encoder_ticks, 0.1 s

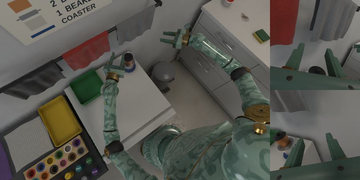R joints 48 48 -36 84 96 -33 -20, 674 -286 1057, 81 52 -27, 53 -85 -4, 46. L joints 55 17 -40 76 82 -24 -27, 695 30 1105, 71 -71 -1, -71 -71 0, 45. Torso joints 352. Base. Camera 299 198 1795, 25 -18 -95, -57 -82 0
2593,2589,1642,2999,3143,1673,1822,46,2671,2243,1592,2914,2983,1779,1737,45,352,0,0,2048

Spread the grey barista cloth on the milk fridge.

2595,2522,1706,2922,3310,1621,1614,46,2677,2228,1591,2892,3005,1787,1707,45,352,0,0,2048
